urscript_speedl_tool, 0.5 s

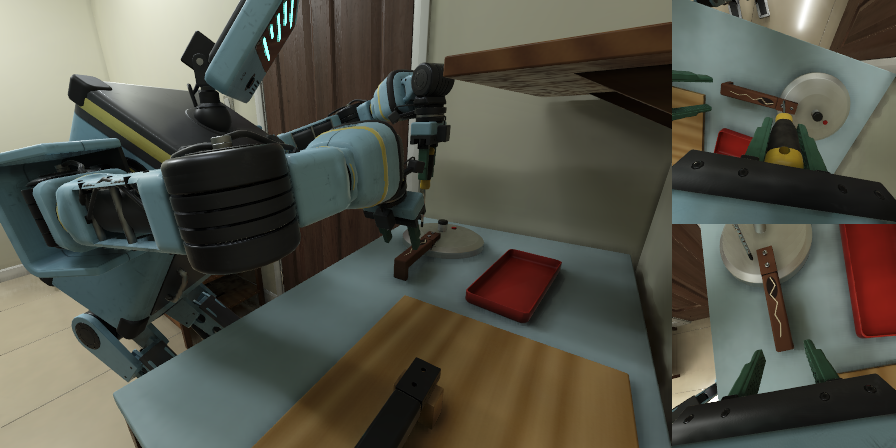R 131 247 591, 29 88 38, 79 1 -62, 54. L 217 136 738, -1 100 0, 58 0 81, 33. Base. Camera 349, -1 33 94, 100 3 0

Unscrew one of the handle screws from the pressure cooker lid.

speedl(in_tool([-0.001, -0.004, 0.058, -0.02, -0.01, -0.01]), a=5) # right
rq_move(129) # right
speedl(in_tool([0.000, 0.000, 0.000, 0.00, 0.00, 0.00]), a=5) # left
rq_move(255) # left
set_base([0.000, 0.000, 0.000])
